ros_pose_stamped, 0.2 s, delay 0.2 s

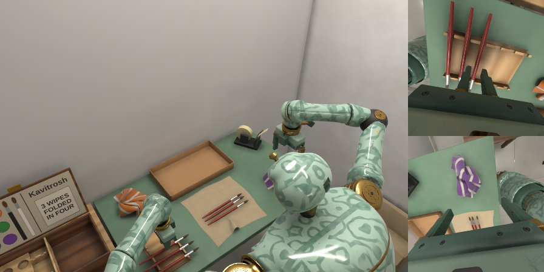R 438 -276 201, 0 1 -100, -100 0 0, 110. L 473 276 55, 0 -2 -100, 100 1 0, 23. Base. Camera -163 510 1087, 64 -43 -64, -58 -81 -4
right_pose: {position: {x: 0.4378, y: -0.2760, z: 0.2009}, orientation: {x: -0.706, y: 0.709, z: 0.001, w: 0.004}}
right_gripper: {position: 0.1100}
left_pose: {position: {x: 0.4728, y: 0.2757, z: 0.0550}, orientation: {x: 0.705, y: 0.709, z: -0.004, w: 0.007}}
left_gripper: {position: 0.0228}
base: {forward: 0.0000, left: 0.0000, turn_left: 0.000}

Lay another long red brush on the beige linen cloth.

right_pose: {position: {x: 0.4382, y: -0.2765, z: 0.2005}, orientation: {x: -0.706, y: 0.709, z: 0.001, w: 0.003}}
left_pose: {position: {x: 0.4738, y: 0.2795, z: 0.0462}, orientation: {x: 0.705, y: 0.709, z: -0.002, w: 0.005}}
base: {forward: 0.0002, left: 0.0000, turn_left: 0.000}
